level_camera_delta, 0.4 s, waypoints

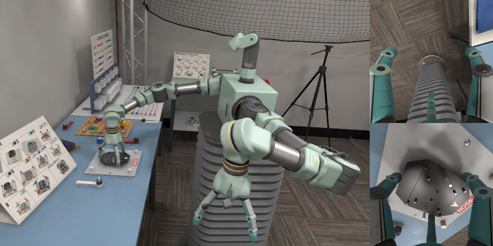R -329 776 1237, 0 100 0, 100 0 0, 130, tips 0 -73 148, 64 37 147, -63 37 147. L 143 506 544, 0 100 0, -98 0 -22, 142, tips 0 82 147, 71 -41 147, -71 -41 147. Base. Camera 810, 3 41 91, 100 -6 0

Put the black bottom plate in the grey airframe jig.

R500506500500500500485t500503501i490497502m510496502 L500500500
